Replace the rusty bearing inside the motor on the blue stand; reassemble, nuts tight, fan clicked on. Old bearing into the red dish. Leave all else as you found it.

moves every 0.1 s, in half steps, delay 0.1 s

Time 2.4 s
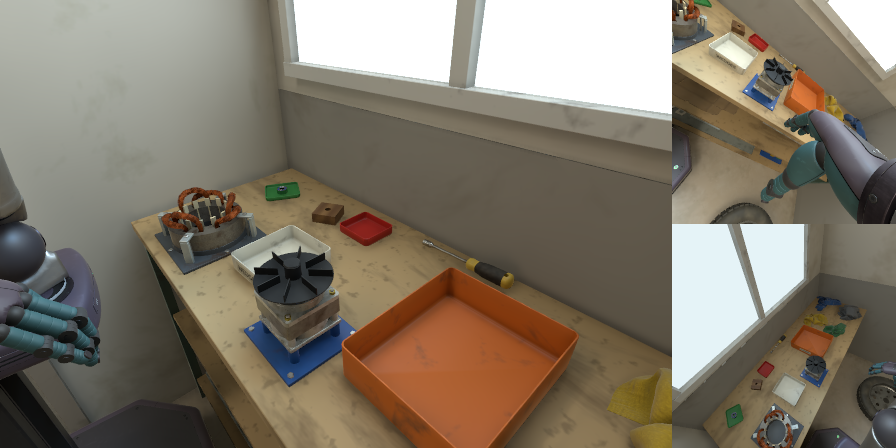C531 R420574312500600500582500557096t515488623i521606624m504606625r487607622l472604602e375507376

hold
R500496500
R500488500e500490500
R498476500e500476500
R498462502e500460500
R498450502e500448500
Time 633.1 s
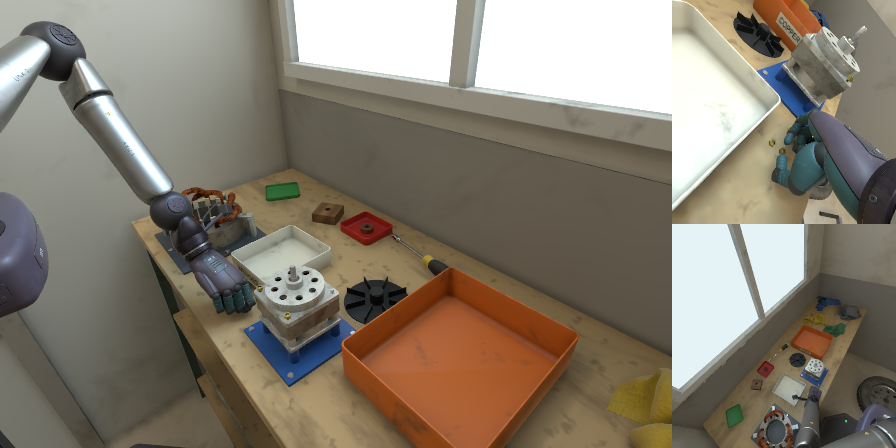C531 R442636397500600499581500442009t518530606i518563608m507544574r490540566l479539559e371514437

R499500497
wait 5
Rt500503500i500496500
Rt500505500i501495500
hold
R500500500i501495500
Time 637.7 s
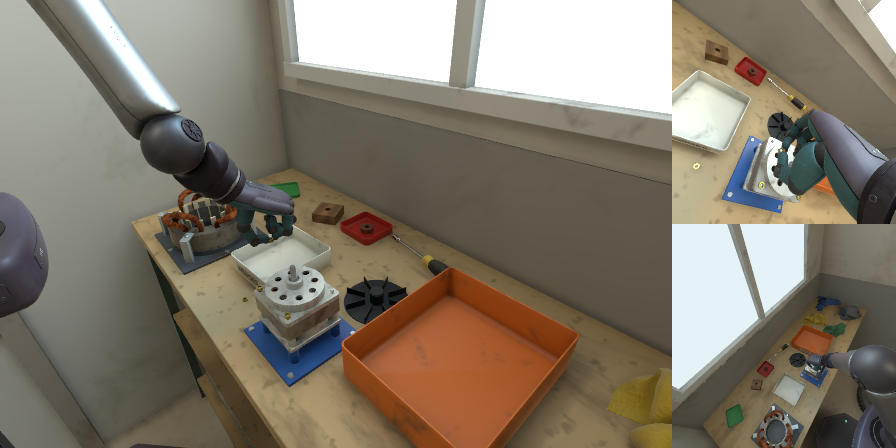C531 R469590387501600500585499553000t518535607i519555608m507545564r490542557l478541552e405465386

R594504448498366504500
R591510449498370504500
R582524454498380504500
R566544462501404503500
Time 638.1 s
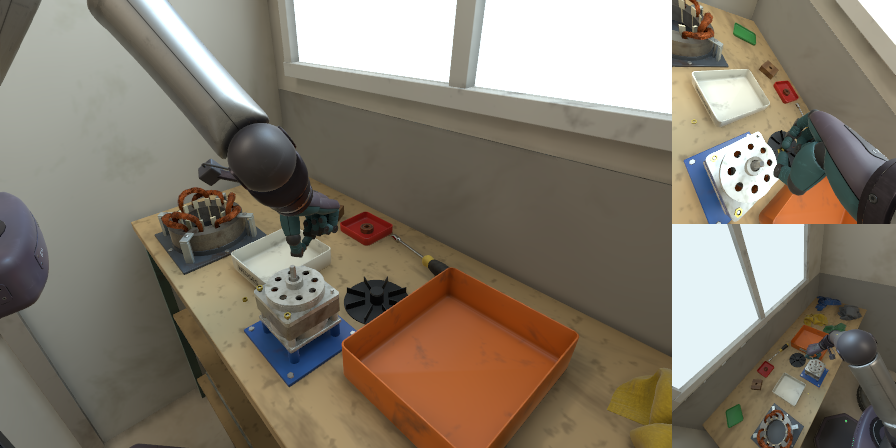C531 R486590380500600500524500597000t518535607i519555608m507545564r490542557l478541552e426477380

R542562475501436503500
R522570486
R506570496
R500560500
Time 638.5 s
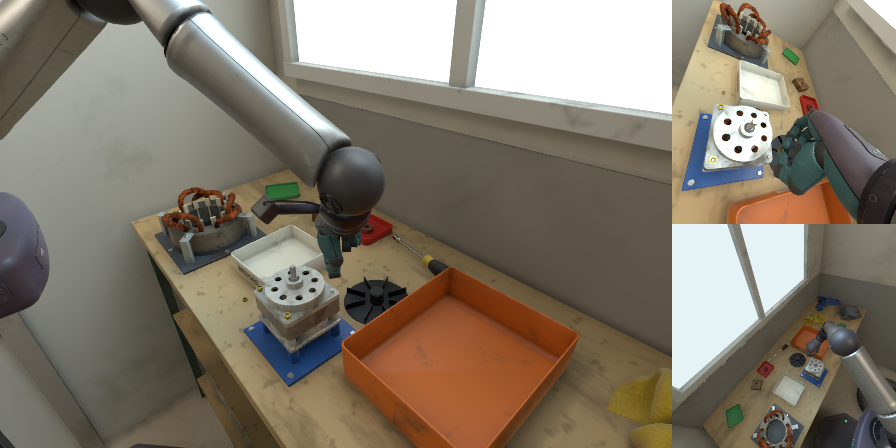C531 R494598375499600500482500598000t518535607i519555608m507545564r490542557l478541552e439492376

hold
R498520499
hold
hold
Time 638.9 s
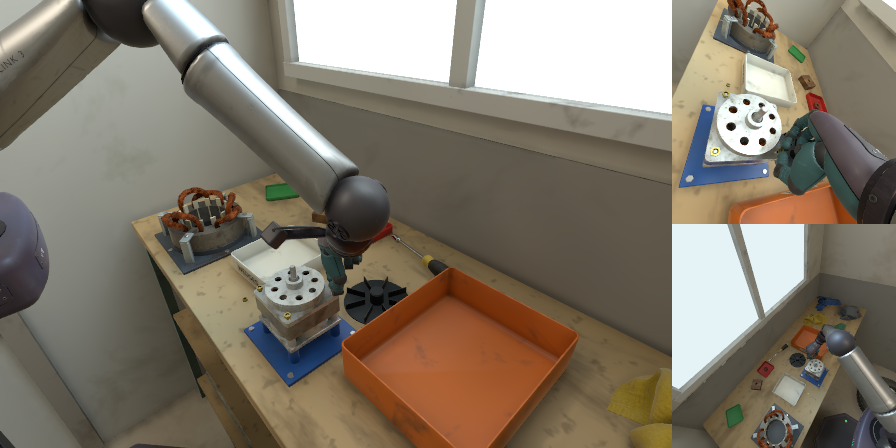C531 R495605375499600500481500598000t518535607i519555608m507545564r490542557l478541552e442497376

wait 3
R497498501
R497498503
hold
hold
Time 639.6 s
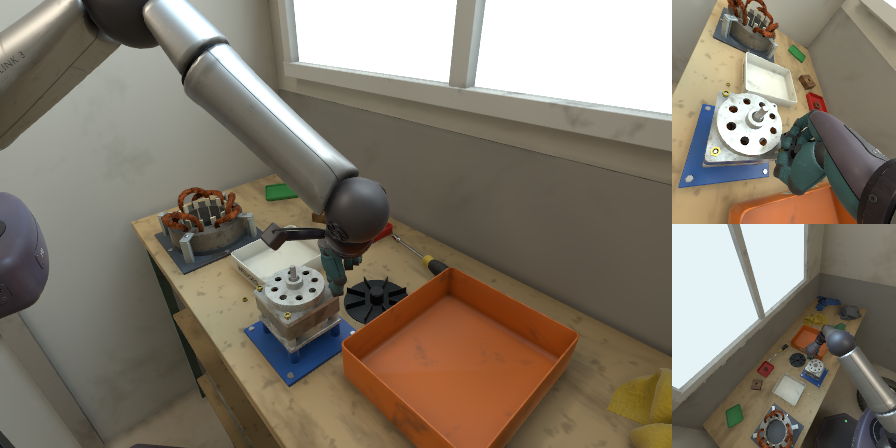C531 R494605375499600500481500598000t518535607i519555608m507545564r490542557l478541552e442498376

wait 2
R496502498501498498500
R496504498
R496506498
R498508499501500498500
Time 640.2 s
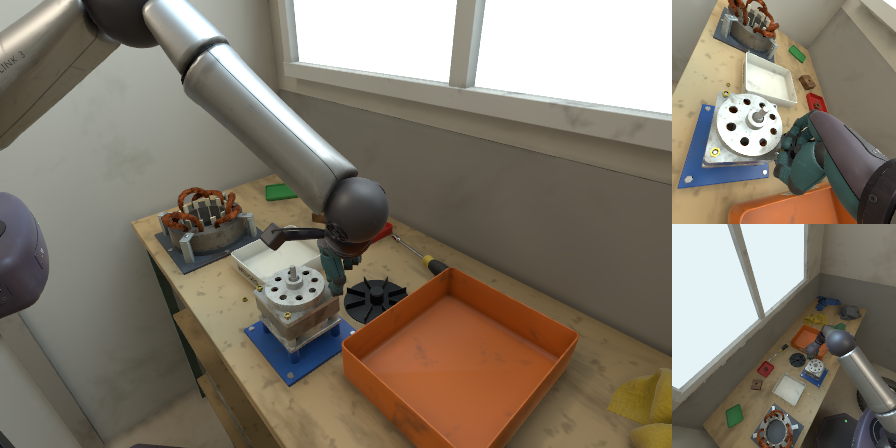C531 R494606375499600500480500598000t518535607i519555608m507545564r490542557l478541552e442498376

R498508499
R498508499
R498508499
R498506499
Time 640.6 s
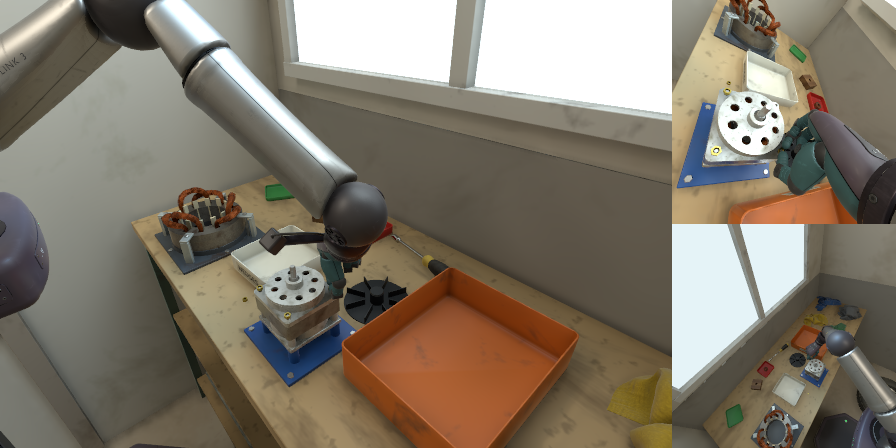C531 R494607375500600500480500598000t518535607i519555608m507545564r490542557l478541552e443498376

R498504499
R498502499500502500500
R498502499500516500500
R499502497500534500500t500504498r499501500
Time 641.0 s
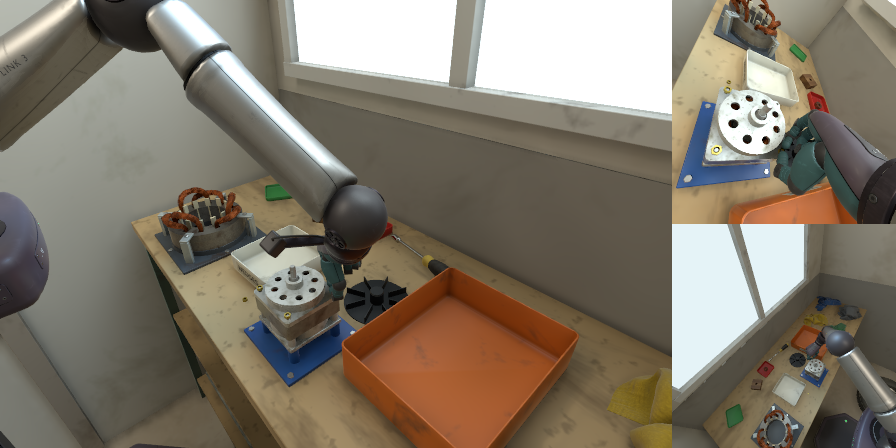C531 R494608375500600500480500598000t518535606i519555608m507545564r490542557l478541552e443499376

R499502497500552500500i501495498
R500502496500564500500
R498502495500568500500r500500499
R498502495498562499500m500500499l500500499
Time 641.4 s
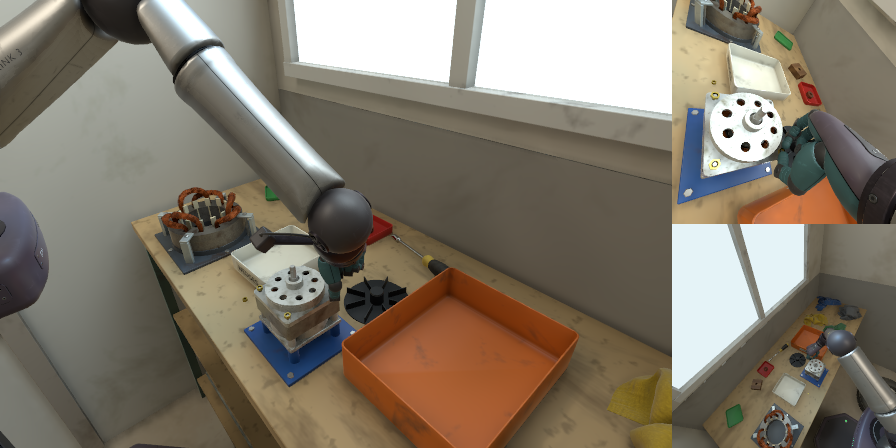C531 R495608375500600500501500600000t517535606i519555608m507545564r490543557l478541552e441496376

R497500497498546499500
hold
hold
hold
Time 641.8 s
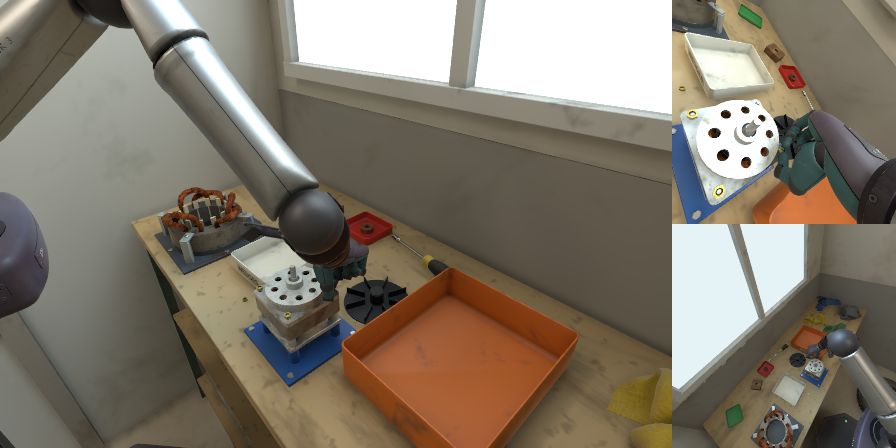C531 R495608375500600500528500596000t517535606i519555608m507545563r490542556l478541551e439492377

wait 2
Rt500502499i500498499
Rt500499500i500499500
Rt500498500i500502500
Rt500495501i500504500
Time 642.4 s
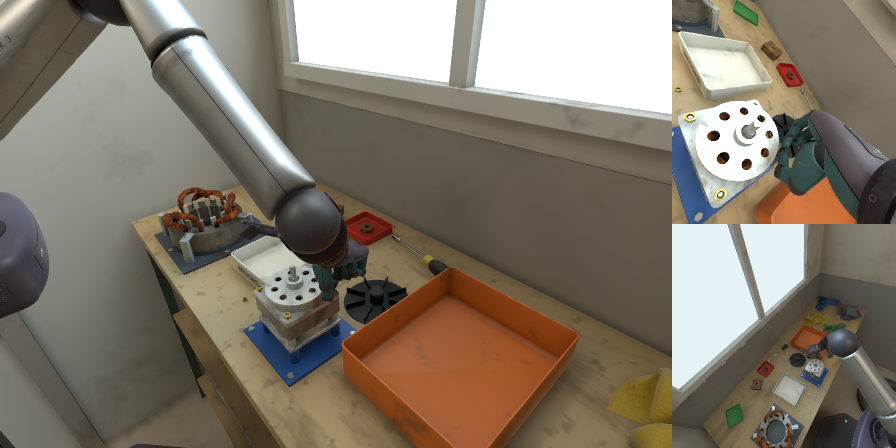C531 R495608375500600499530500596000t517535606i519556608m507545563r490542556l478541551e438492378

R499500497t500496500i499508499m500499503r500499502l500500501
Ri499507500m500499506r500499504l501499504
Ri499504500l500499503
Rm499500506r500499507l501498505
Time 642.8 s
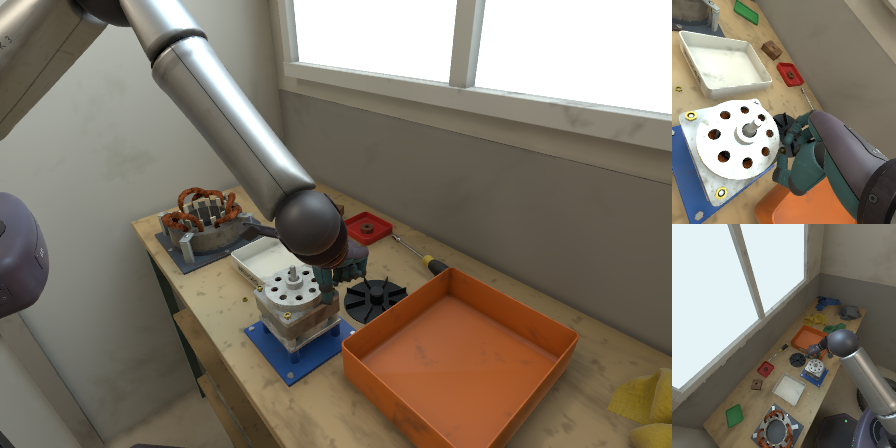C531 R495608375500600499530501595008t517531606i518563608m507544567r490541559l478541554e439492377

Rm499500505r500499505l500500503
Rm500500504r500499505l500500503
Rm500500502r500500502l500500502
Rm500500502
Rm500500501
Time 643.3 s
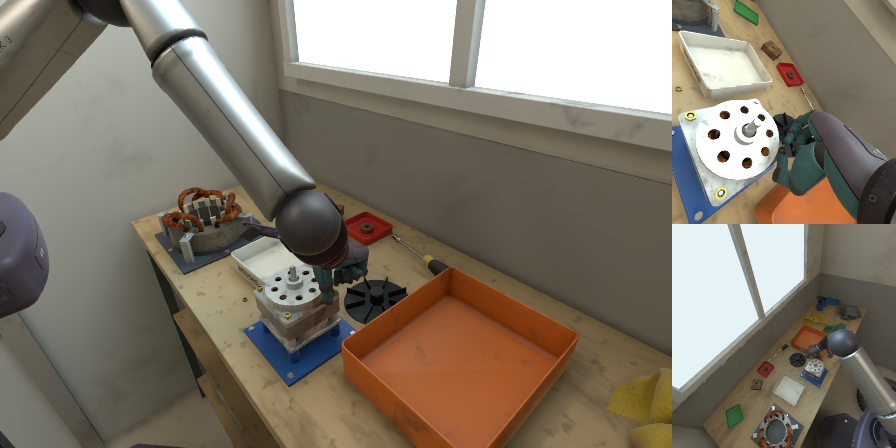C531 R495608375500600499530500596008t517531606i518564608m506544573r490540566l478540558e439492377

R498494499l501500501
R498490499
R498484499
R497470501
R497448501l500499500
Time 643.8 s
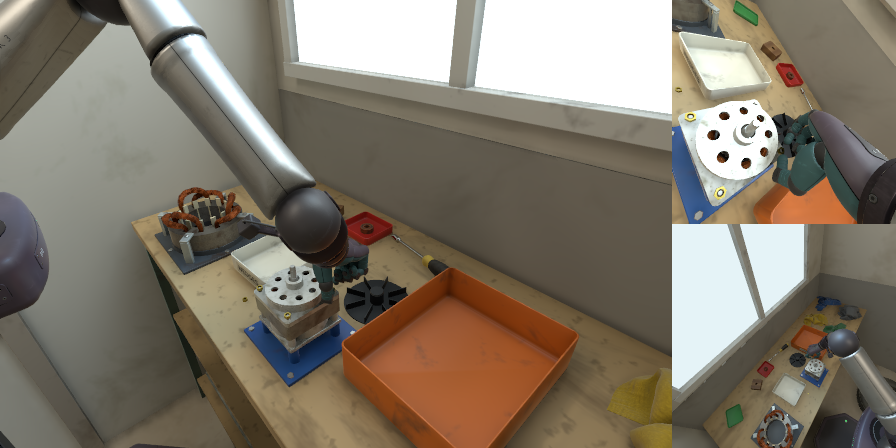C531 R495607375500600499530500596008t517531606i518564608m506544574r490540566l479540559e438491377

R487422505500510500500
R472398514500530500500
R446402528500560500500
R418428546503594499500
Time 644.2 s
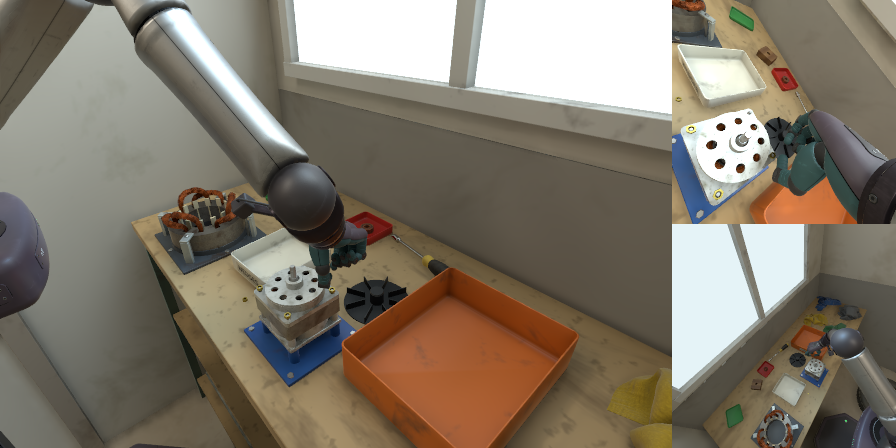C531 R494598375500600499534501594008t517531606i518564608m506544574r490540566l479539559e433484378

R396460554503616499500
R387484556500624500500
R385496551499622502500
R390502544498612504500
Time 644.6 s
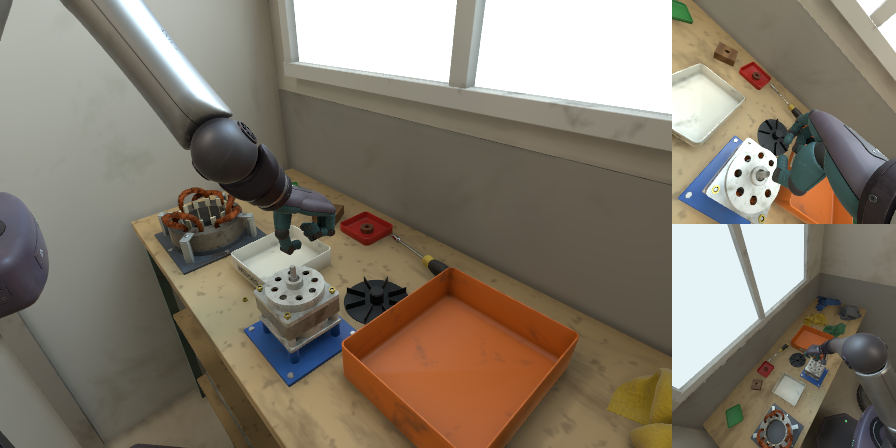C531 R482589383502600501576498565008t517531606i518564608m506544574r490540566l479539559e413468384

R397504539498604504500
R404504538498600504500
R407504541499600502500
R408504544500600500500
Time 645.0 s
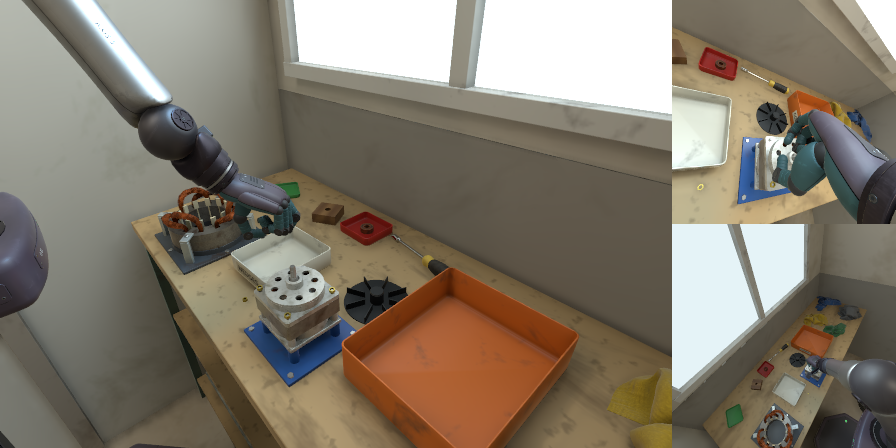C531 R466589390500600500599500514008t517531606i518564608m506544574r490540566l479539559e392464395

R409514545501600498500
R414536544501596498500
R426558541499584497500
R447576531498564499500e459584580
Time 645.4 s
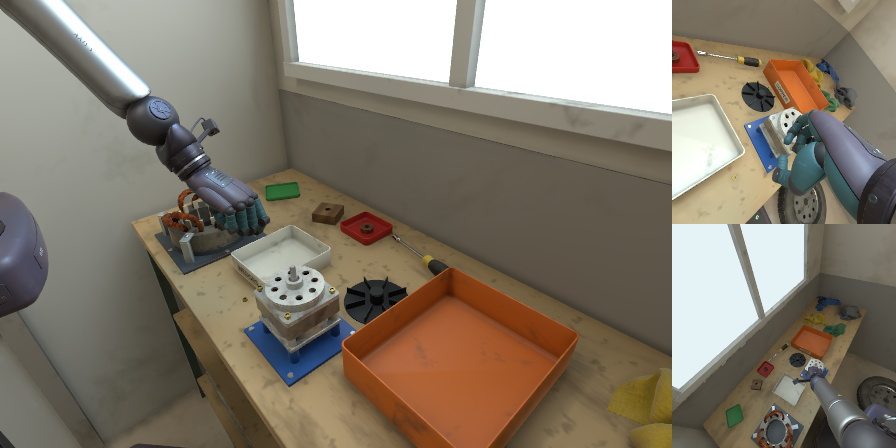C531 R452591396499600500593501462008t517531606i518564608m506544574r490540566l479539559e370471411

R465584519500542500500e491578568
R481584507500524500500e515570555
R490580502e520566549
R496578500e522564543
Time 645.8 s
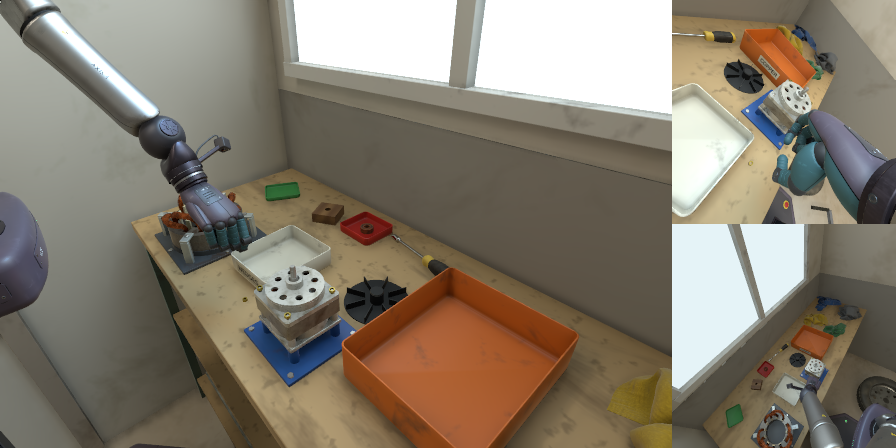C531 R445603401500600500578500438008t517531606i518564608m506544574r490540566l479539559e365484423

R498574499e524564539
R499574497e523564537
R499572497e522564534
R499574497e523566532
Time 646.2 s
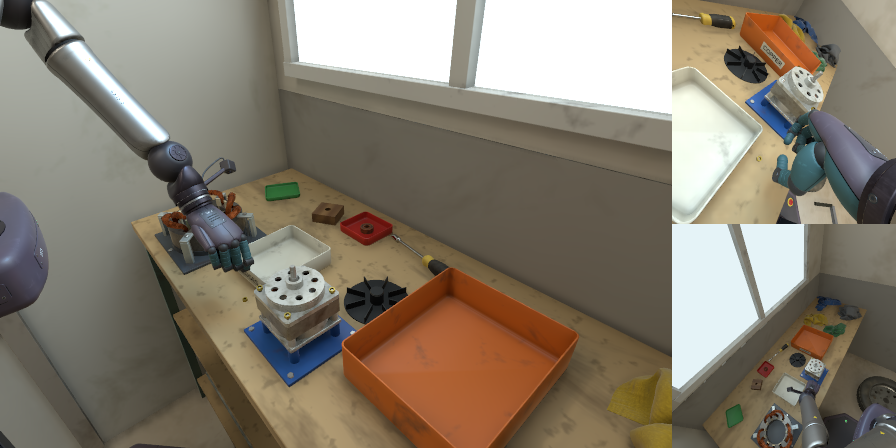C531 R445614401500600500577500436008t517531606i518564608m506544574r490540566l479539559e369493429

R499572497e519566531
R502570496e518566528
R500558496e512556521
R499538497e508538512
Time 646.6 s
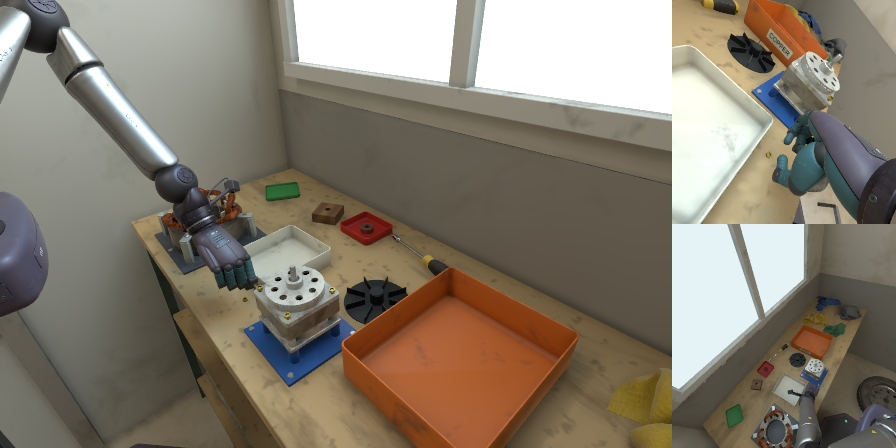C531 R445626401500600499577500436008t517531606i518564608m506544574r490540566l479539559e372503434

Re504518506
hold
hold
hold
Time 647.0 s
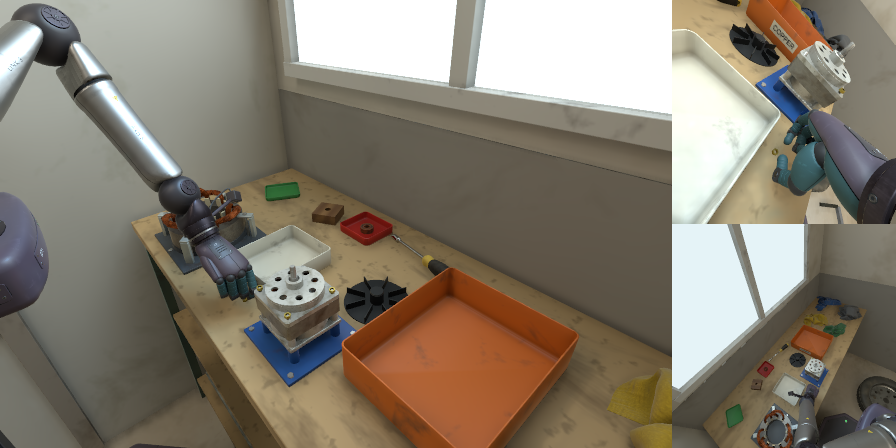C531 R445630401500600500577500436008t517531606i518564608m506544574r490540566l479539559e373508435

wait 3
R502498496
hold
hold
R502500496
hold
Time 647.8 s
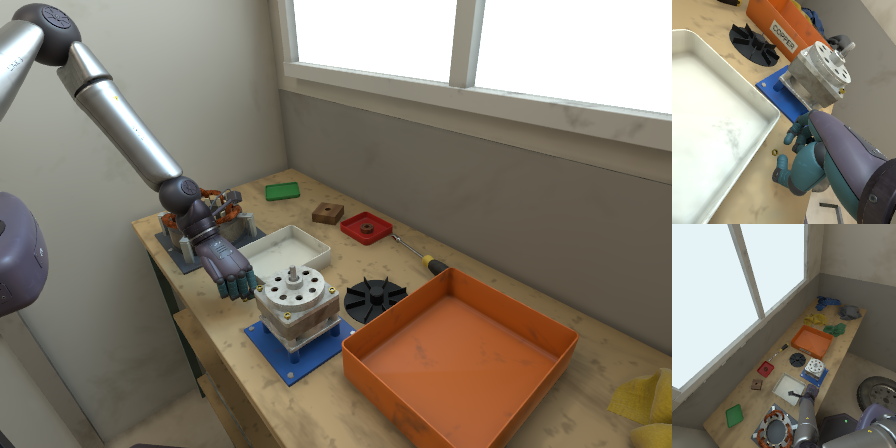C531 R445630401500600500577500436008t517531606i518564608m506544574r490540566l479539559e373508435

hold
R502510496500492500500
R503522497502486501500
R503528497502484501500
R503528499502486501500
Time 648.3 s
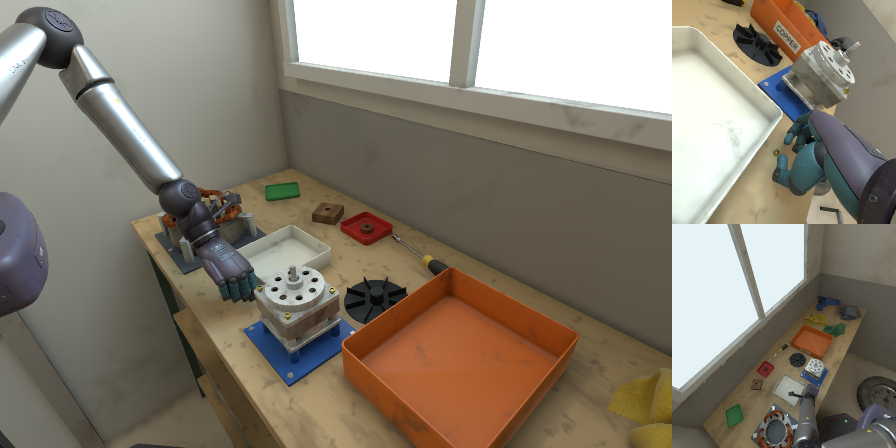C531 R445632400500600500579500439008t517531606i518564608m506544574r490540566l479539559e374509436

R501520498
hold
R499504497
hold
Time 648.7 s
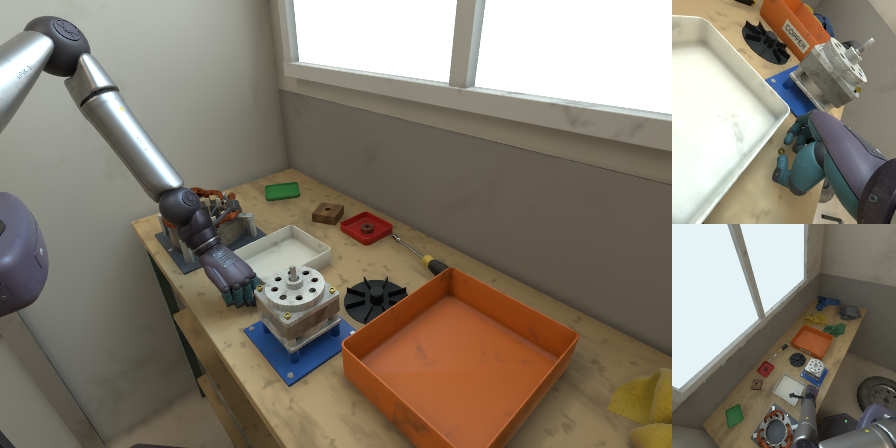C531 R446635401500600500582500443008t517531606i518564608m506544574r490540566l479539559e375513437

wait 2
R501500498
R501502498
hold
R501504498
hold
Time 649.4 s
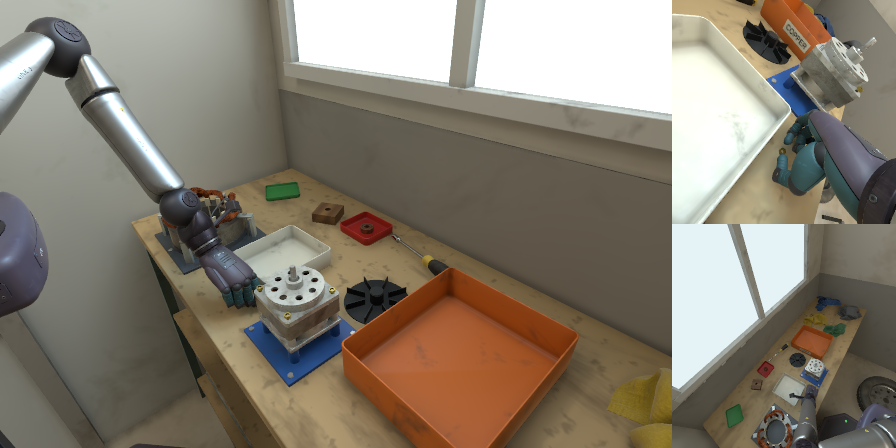C531 R446636401500600500582501443008t517531606i518564608m506544574r490540566l479539559e375513437

hold
R498504499i500499500
hold
R499500497
hold
Ri500499501
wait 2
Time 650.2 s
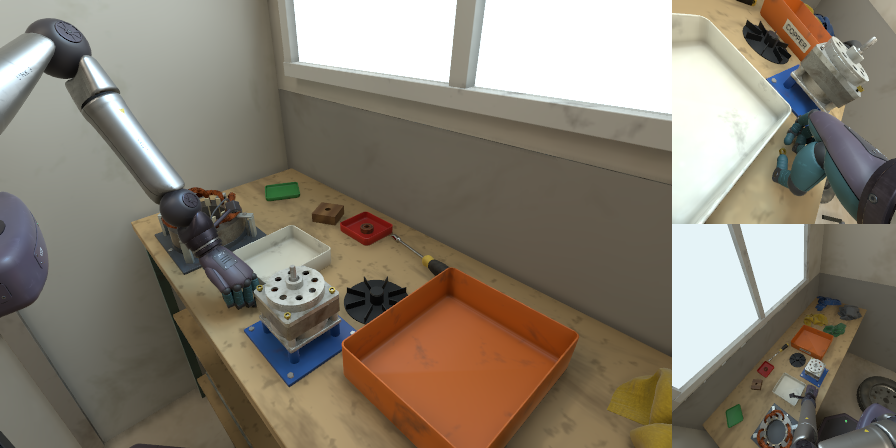C531 R446636401500600500582500443008t517531606i518563608m506544574r490540566l479539559e375513437

Ri500500501
R498500499t500503500i500496500
Rt501505500i501495500
hold
Ri500495500
Rt500502500i500495500
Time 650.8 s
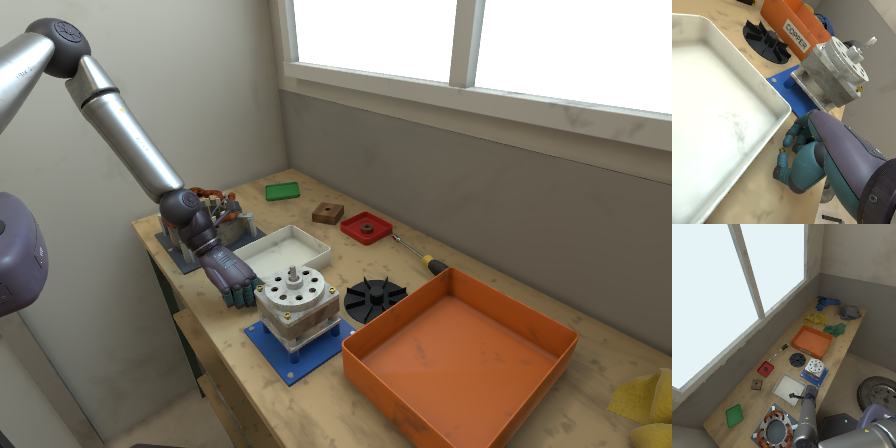C531 R446636401500600500582500443002t518535606i519559608m506544574r490540566l479539559e375513437

Rt499500500i500498500
Rt500499499i500499499
Rt501502498i501498498m500500497r500500497l501501498
Rt501502498
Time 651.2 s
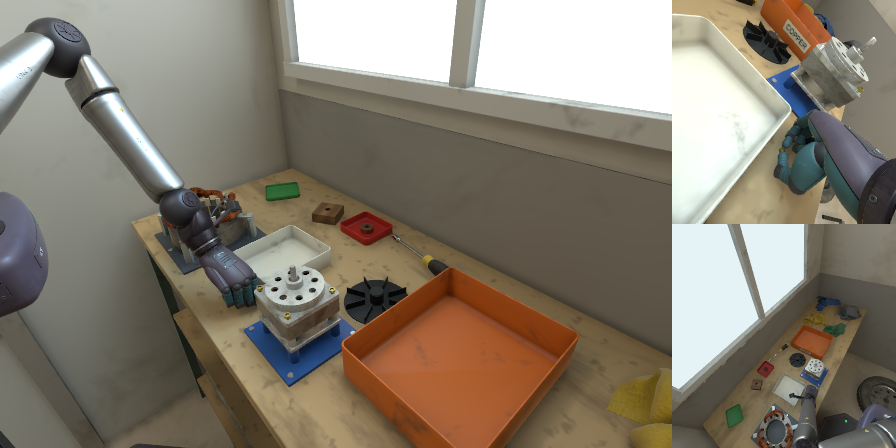C531 R446636401500600500582500443000t517535606i519556608m506544574r490540566l479539559e374513437

Rt500504499i500497499m500500497r500500497l501500497
Rt500503499i500497499m500500497r500500497l500500498
Rm500500497l500500498
Rm500500497r500500497l500500498
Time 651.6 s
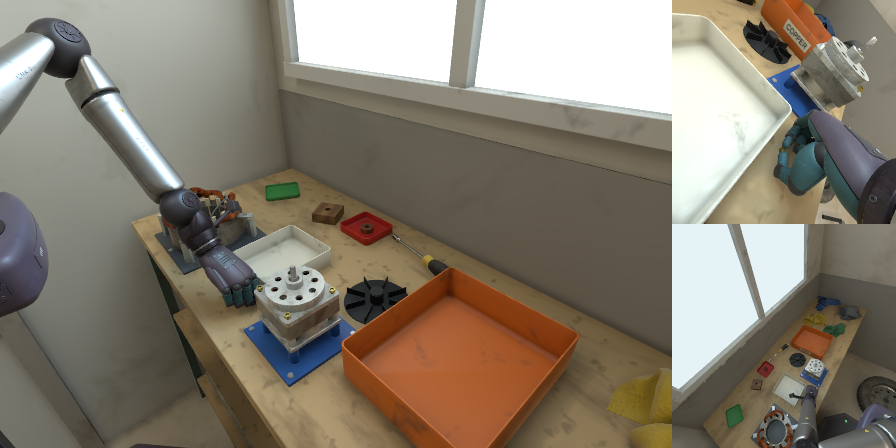C531 R446636401500600500582501443000t518535606i519556607m507544570r490540562l479539556e375513437

Rt501504499i501496499m500500497l500501498
Rm500500497r500501497l500501498
hold
R501498498i500496498m500501498l500501498
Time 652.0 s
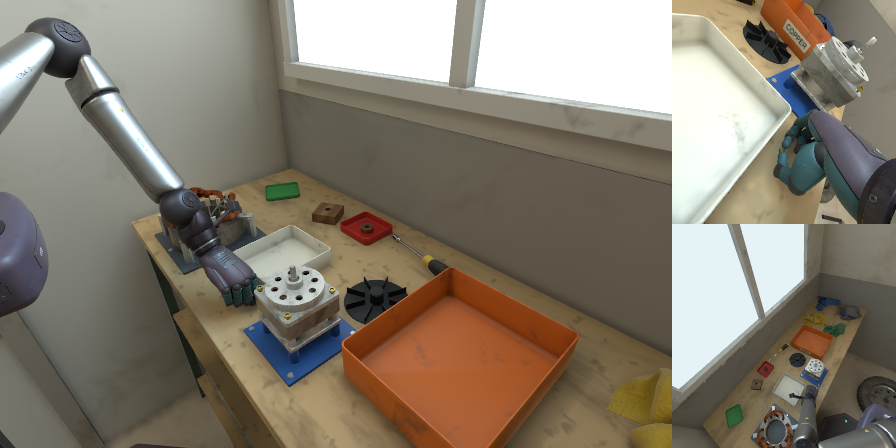C531 R445636401500600500582500443000t518535606i519556608m507544566r490540559l478540554e375513437

R501496498
R501492498m500501498r500501499
R499486497
R499482497
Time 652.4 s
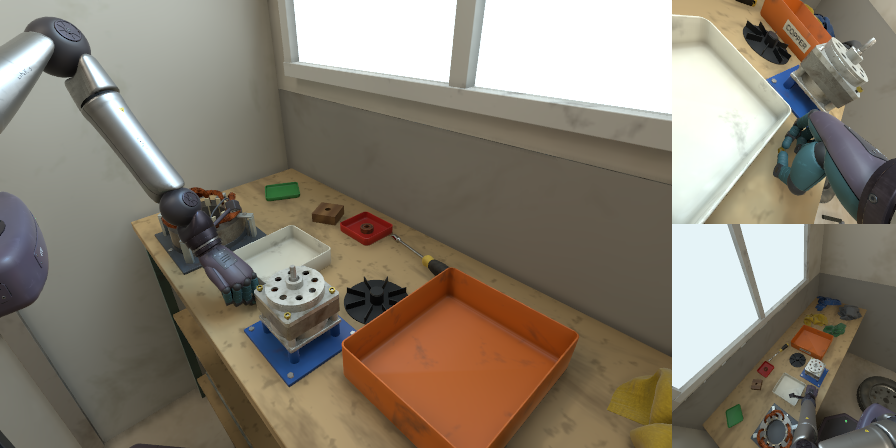C531 R446635401500600500582501443000t518535606i519556608m507545564r490541558l478541552e375513437

R499476497t500504498i501496498r499501499
R501458498
R501436498
R502402496
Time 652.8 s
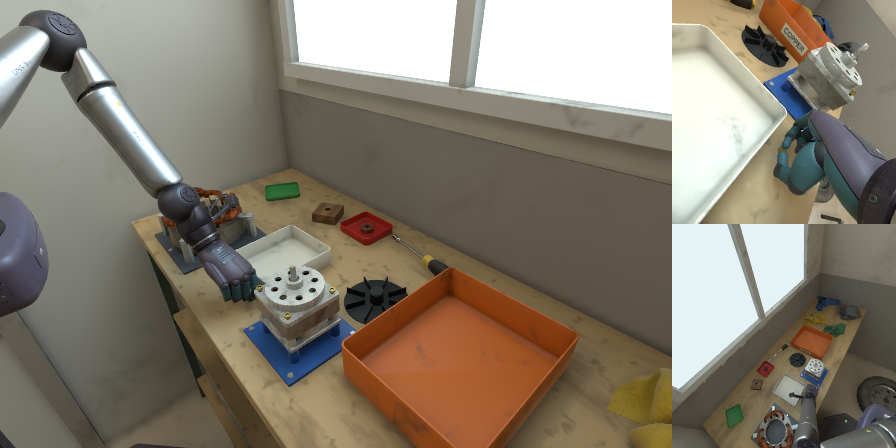C531 R446632401500600500582501443000t518535606i519556608m507545563r490542557l478541552e374510436

R504372495500498500500
R526360490500482500500
R557364482500462500500
R596396469498436499500
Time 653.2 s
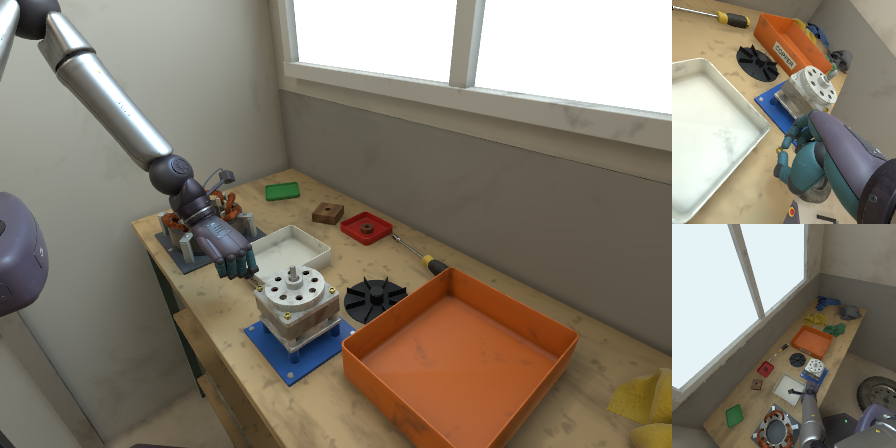C531 R446619401500600500583500444000t518535606i519555608m507545563r489542557l478541552e371494429

R628432460498416499500
R646464454498402499500e673450410
R650484454501400498500e691468394
R625502462503416499500e664492410
